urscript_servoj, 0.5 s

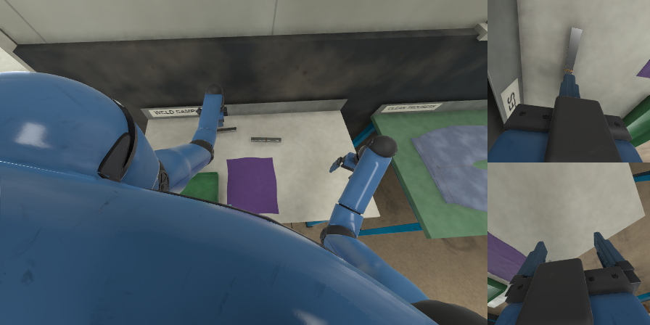R joints 2 17 98 0 -115 -2, 525 -233 164, 0 0 -100, 0 -100 0, 94. L joints 22 30 62 0 -92 -78, 573 413 74, 0 0 -100, -83 -56 0, 0. Torso joints 817. Base. Camera 85 27 861, 38 19 -90, 45 -90 0
servoj([0.0390, 0.2965, 1.7162, -0.0002, -2.0098, -0.0390]) # right
rq_move(0) # right
servoj([0.3814, 0.5173, 1.0873, -0.0016, -1.6019, -1.3605]) # left
rq_move(255) # left
set_torso([0.817])
set_base([0.000, 0.000, 0.0000])

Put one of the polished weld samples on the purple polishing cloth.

servoj([0.3809, 0.5155, 1.0913, -0.0018, -1.6046, -1.3601]) # left
rq_move(137) # left
set_base([0.000, 0.000, -0.0001])
